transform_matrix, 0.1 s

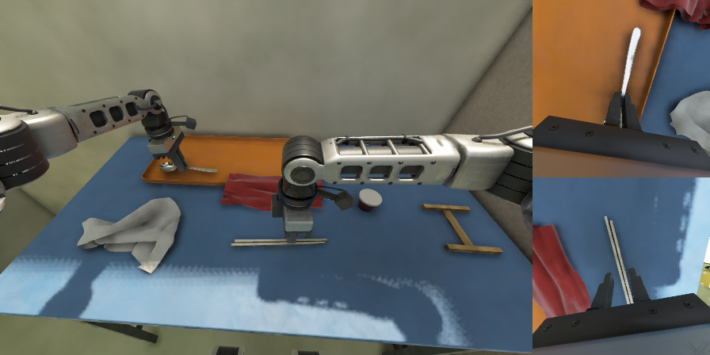R 358 -41 57, -1 0 -100, -100 -6 1, 28. L 586 292 38, -1 -15 -99, -100 1 1, 5. Base. Camera 121 4 467, 70 3 -71, 4 -100 0
right matrix: 0.063 -0.998 -0.005 0.358 -0.998 -0.063 -0.003 -0.041 0.002 0.005 -1.000 0.057; gripper: 0.028
left matrix: -0.013 -1.000 -0.010 0.586 -0.989 0.014 -0.149 0.292 0.149 0.007 -0.989 0.038; gripper: 0.005
base: 0.000 0.000 0.000

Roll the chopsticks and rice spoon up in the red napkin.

right matrix: 0.064 -0.998 -0.003 0.357 -0.998 -0.064 0.002 -0.015 -0.002 0.003 -1.000 0.043
left matrix: -0.013 -1.000 -0.004 0.588 -0.989 0.014 -0.144 0.294 0.144 0.003 -0.990 0.022; gripper: 0.000
